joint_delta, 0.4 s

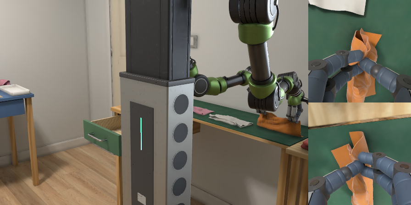R joints -15 25 73 -17 -51 -158, 708 -82 863, 17 0 -99, -98 3 -17, 0, tips 0 -3 140, 12 6 143, -12 7 144. L joints -14 24 76 -14 -51 -161, 707 96 868, 17 0 -98, 98 2 17, 0, tips 0 8 141, 12 -3 142, -12 0 146. Torso joints 644. Base. Camera -820 -828 1337, 63 74 -24, 76 -64 0

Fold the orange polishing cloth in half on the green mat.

R486428554456554543500t500517490i500486493m500483492 L489429548464562538500t500479488i500509496m500523486 B500500500
